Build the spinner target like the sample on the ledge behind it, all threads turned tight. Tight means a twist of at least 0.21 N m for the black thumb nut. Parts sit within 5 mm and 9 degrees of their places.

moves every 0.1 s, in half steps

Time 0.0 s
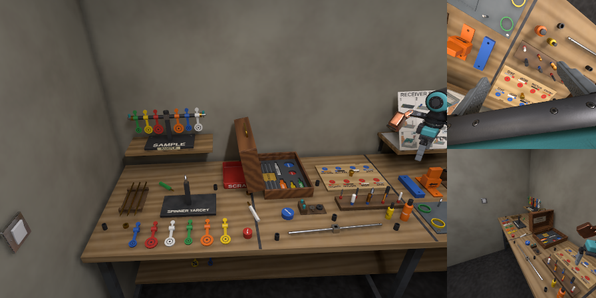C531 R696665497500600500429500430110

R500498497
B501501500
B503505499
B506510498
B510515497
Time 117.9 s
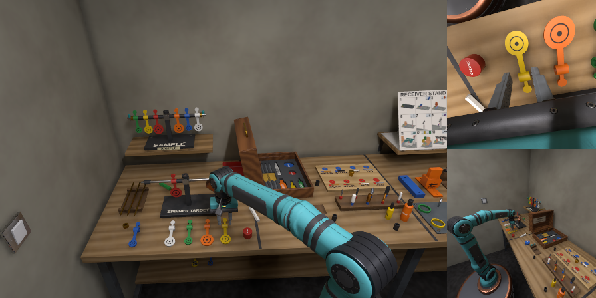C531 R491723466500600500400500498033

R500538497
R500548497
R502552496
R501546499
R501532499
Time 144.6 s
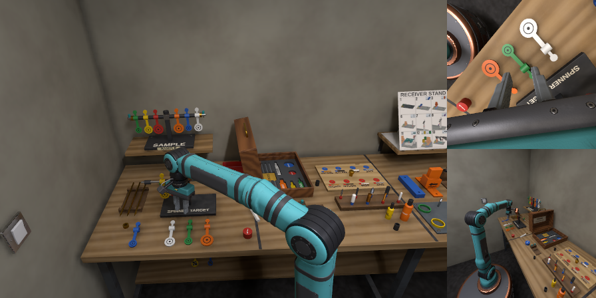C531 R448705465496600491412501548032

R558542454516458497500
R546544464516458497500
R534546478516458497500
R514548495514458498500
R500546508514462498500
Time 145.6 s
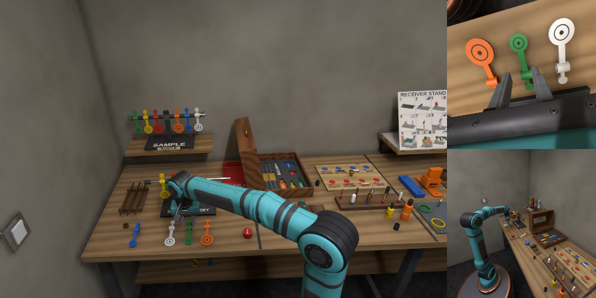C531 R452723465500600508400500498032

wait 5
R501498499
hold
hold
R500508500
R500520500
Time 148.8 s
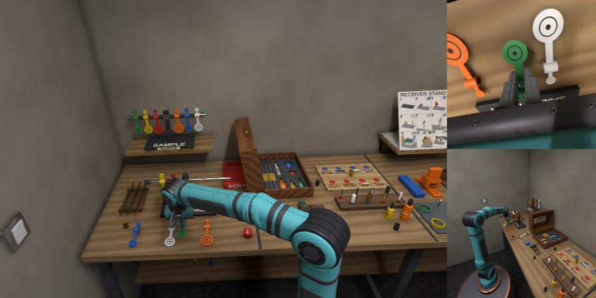C531 R443727470499597522400499497011

R416452538544498504500
R410456538547500504500
R407458537547500504500
R407458537547500504500
R406460536548498503500
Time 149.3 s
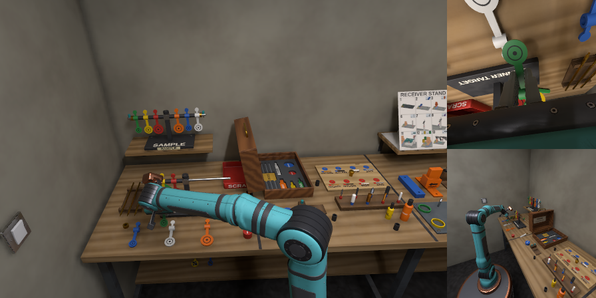C531 R425718478497586551400499496011

R407458535548498503500
R406458533548498503500
R407456535547498504500
R409458536548500503500
R413458538548500503500
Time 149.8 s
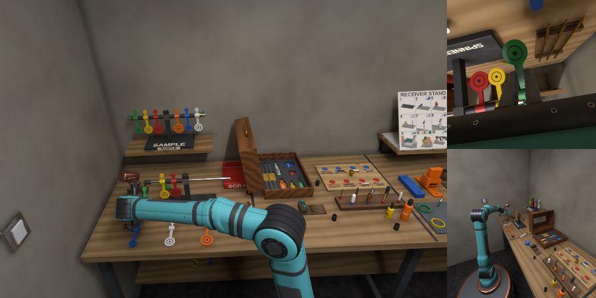C531 R404709486495562578400499495011

R424466544548500503500
R438472550547500501500
R456482559545502502500
R471492564542502502500
R490500563537504502500
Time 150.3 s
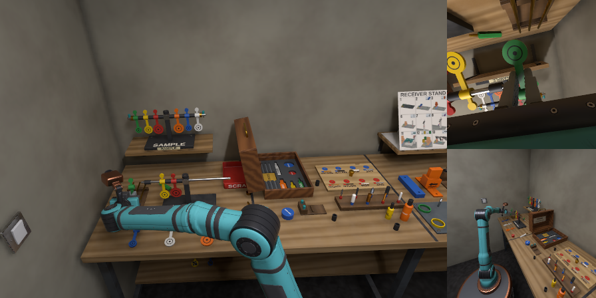C531 R388704499496527596400500496011

R501504555528504502500
R506504543521502503500
R508502530514502501500
R506500516508502500500
hold
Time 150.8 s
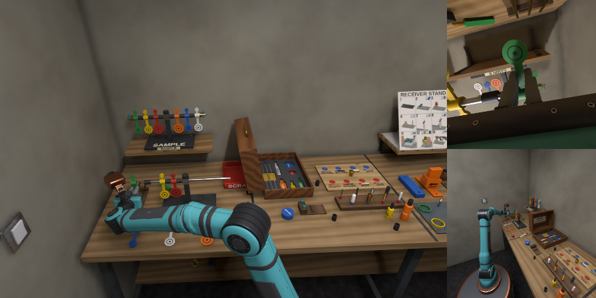C531 R388705508498512599400500498011

hold
R504496499
hold
hold
hold
R504496499
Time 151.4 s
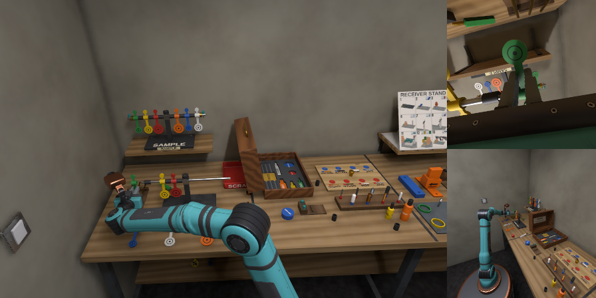C531 R388705509498511599400500498011

R508496500
R517496501501500501500
R523498501
R530498500500500503500
R533498500
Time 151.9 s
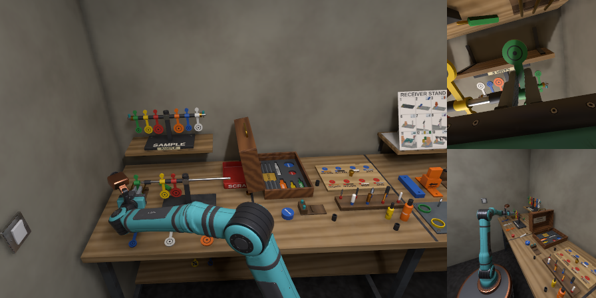C531 R391705509498511599400499498011

R541496501
R547496501
R557496500
R558496502
R552496501
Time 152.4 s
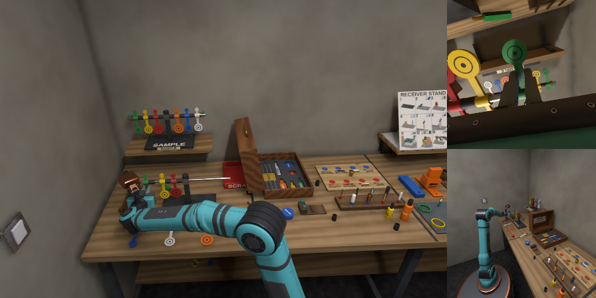C531 R403705509498511599400498498011

R543498499
R530498500
R520496501
hold
R504496499
hold
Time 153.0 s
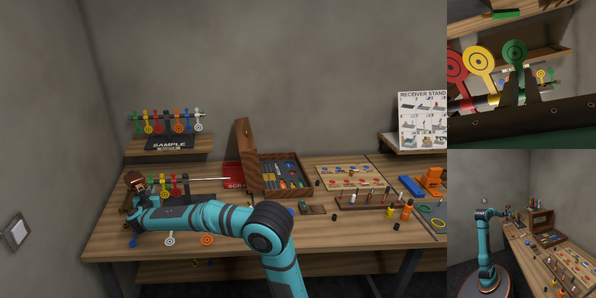C531 R408705509498511599400499498011

hold
R504496499500500500515
hold
hold
R503498500
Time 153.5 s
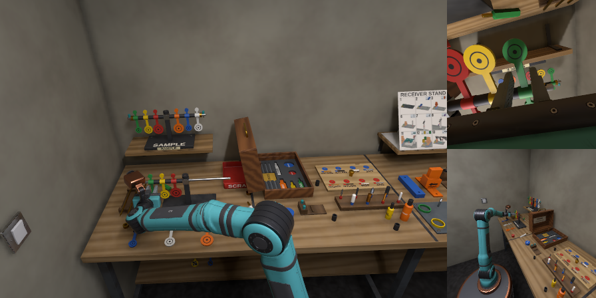C531 R408705509498511599400499498026

R502498496
R502496490
R503494476
R503494465
R498496453497500503500
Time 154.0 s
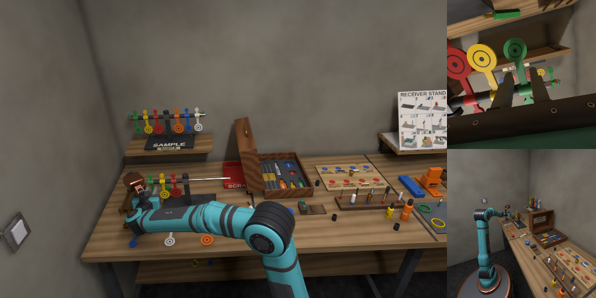C531 R408705506498511599400499498026

R490502444493502501500
R479508438487506501514
R468516435483510502500
R455526435477514502500
R444534440472516501500
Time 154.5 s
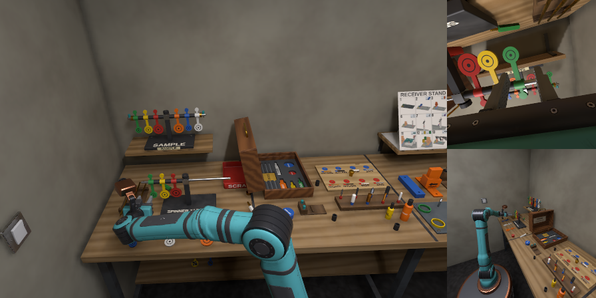C531 R402708492503521598400497504040

R436542447467518502500
R429544451463518504500
R430544452463518504500
R433540455466518504500
R444536462470516503500
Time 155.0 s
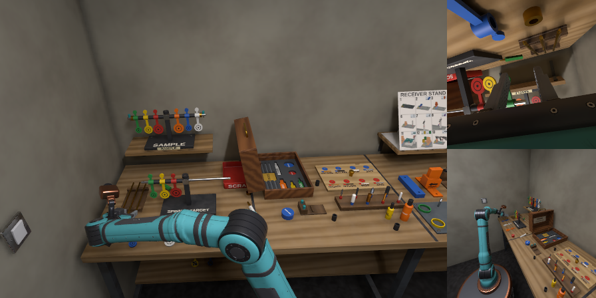C531 R386718481515546587402498518040

R452530468476514503500
R465522475482510500500
R474512483487506501500
R486506491493504501500
R496500496496502501500
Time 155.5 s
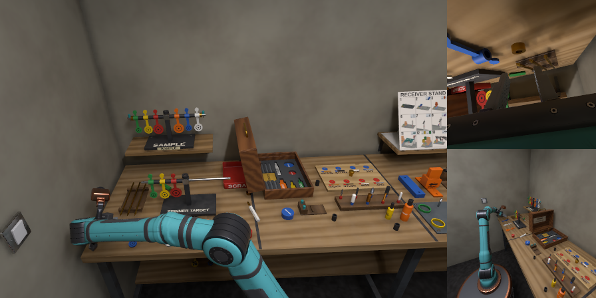C531 R378723476521558578403500526040

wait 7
R503496500
hold
hold
R505504503
R505512509
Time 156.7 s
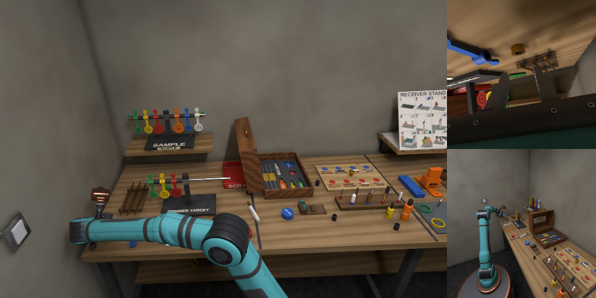C531 R378724476521559578404500526040

R506526516
R507536520
R507542520
R509538519
R506528513
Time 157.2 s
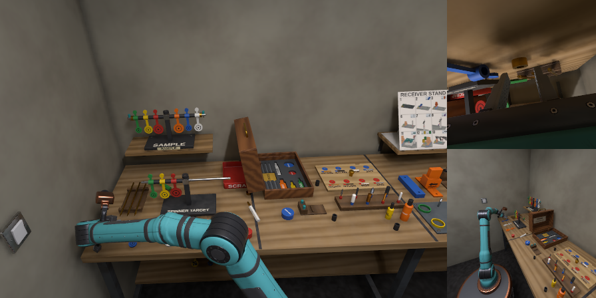C531 R379732480522559578404500526040

R504516510
R504508504
hold
R503498500
R503496500500500500460
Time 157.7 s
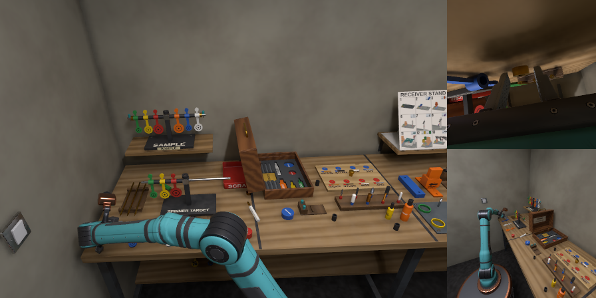C531 R379735482521559578404500526040

hold
hold
hold
R501496499
R502492496
R500488494
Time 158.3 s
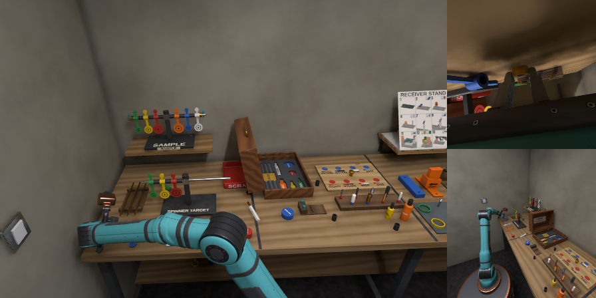C531 R379734481521559578404500526024

R500478492
R501470489
R502462487501500499500
R505456490504498496500
R513454499506496492500
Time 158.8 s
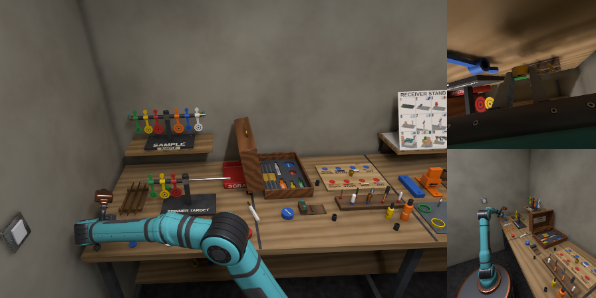C531 R379728479522558579403502526024

R522454510508494485500
R529456523510492478500
R532460530513490472500
R531462534516488467500
R529462536518486463500
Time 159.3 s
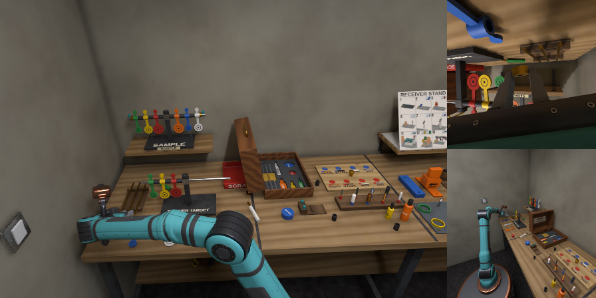C531 R385719485526546585404519519024

R524462532516486461500
R518462529516486461500
R513460523516486461500
R507460520516486461500
R506458519515486460500
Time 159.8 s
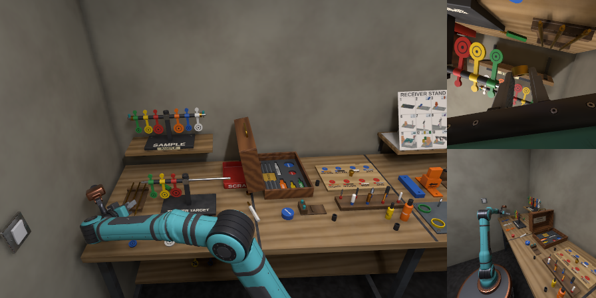C531 R388712491527528592411544513024

R505458517515488460500
R505460517515488460500
R505460517515486460500
R503460519515486460500
R505458517515486460500
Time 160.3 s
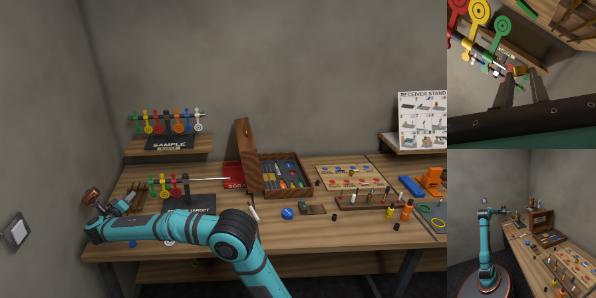C531 R388702495523508597430571511024

R502460517515488460500
R502462517515488460500
R503468519513494461500
R505472520512500465500
R506480522509508468500
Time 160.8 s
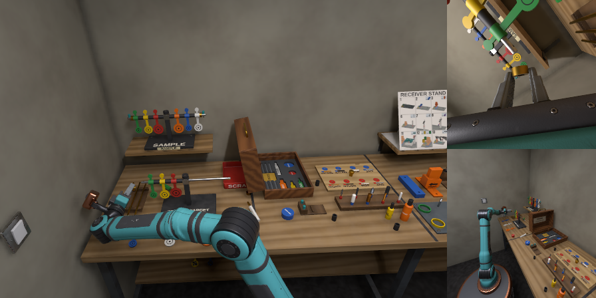C531 R388695500518492598454587516024

R506486522506514471500
R509494522506524473500
R510498523506532476500
R510504523504538478500
R509504525503538479500
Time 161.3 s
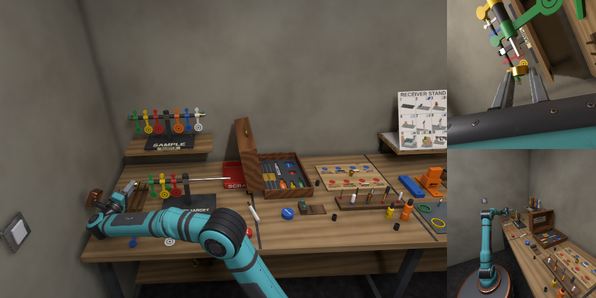C531 R390695505536484592477594526024

R509504522502538482500
R509502519504536483500
R508502515502530485500
R508502512502524487500
R505500509502518490500
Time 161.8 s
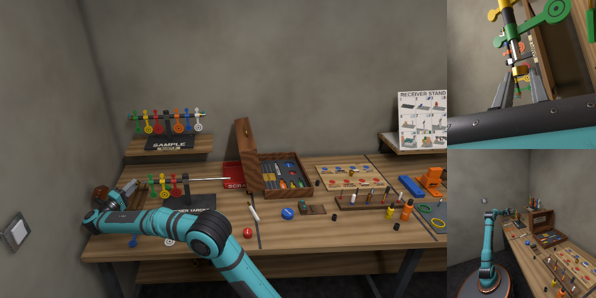C531 R391697509554477581496595530024

R505498506502512493500
hold
hold
hold
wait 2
R506496500
